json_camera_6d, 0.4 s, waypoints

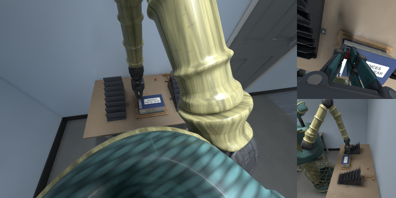R -69 -29 757, 0 59 81, 99 -13 10, 13. Base. Head -30 54. Camera 1477, 0 -59 -81
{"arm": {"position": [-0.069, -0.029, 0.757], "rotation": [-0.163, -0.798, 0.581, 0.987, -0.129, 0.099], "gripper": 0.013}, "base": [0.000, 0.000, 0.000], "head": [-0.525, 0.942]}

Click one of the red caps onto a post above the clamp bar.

{"arm": {"position": [-0.069, -0.027, 0.760], "rotation": [-0.153, -0.802, 0.578, 0.988, -0.120, 0.095], "gripper": 0.000}, "base": [0.000, 0.000, 0.000], "head": [-0.512, 0.936]}
